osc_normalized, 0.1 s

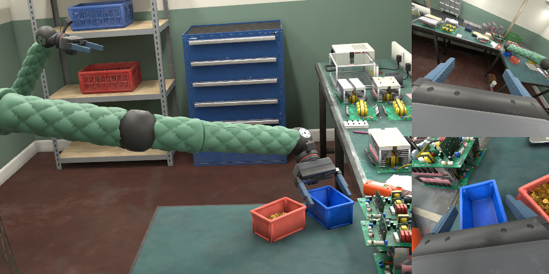R 801 -1000 64, -27 -78 -57, -94 33 0, 110. L 684 79 417, 57 -78 -27, -79 -61 11, 110. Camera -328 -1942 761, 57 76 -32, 78 -62 -8

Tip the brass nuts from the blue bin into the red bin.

[0.008, 0.029, 0.112, 0.000, 0.000, 0.000, -1.00, 0.000, 0.000, 0.000, 0.000, 0.000, 0.000, -1.00]
